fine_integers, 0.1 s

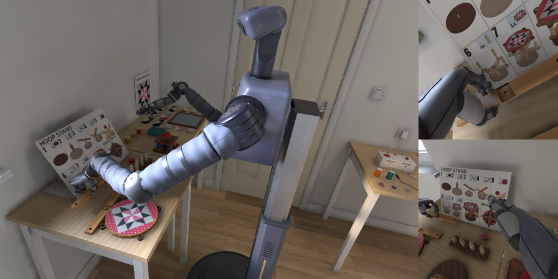R 560 -261 1104, -6 64 -77, 100 9 0, 30, tips 56 104 74, 27 143 97, 5 153 102, -17 145 97, -40 120 88. L 679 159 909, 1 -7 -100, -100 -7 0, 24, tips 15 -26 124, 24 -65 125, 6 -65 125, -10 -42 56, -22 -42 51. Base. Camera 23 831 1650, 19 -86 -48, -96 -26 8
56044,-26119,110397,-17231,-18872,-6257,2951,5597,10379,7419,2691,14323,9697,454,15337,10189,-1733,14486,9717,-3973,12041,8839,67935,15852,90895,22599,-21170,748,2394,1518,-2630,12404,2438,-6523,12514,551,-6524,12516,-999,-4170,5643,-2186,-4184,5091,0,0,0

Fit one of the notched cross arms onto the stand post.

56023,-26093,110414,-17234,-18876,-6255,2981,5595,10382,7416,2707,14392,9642,476,15287,10235,-1725,14474,9731,-4035,12284,8507,67695,15651,91116,22595,-21157,756,899,1839,-5774,11203,2188,-4862,11923,545,-4948,11888,-1005,-4278,5588,-2151,-4191,5071,8,0,-1
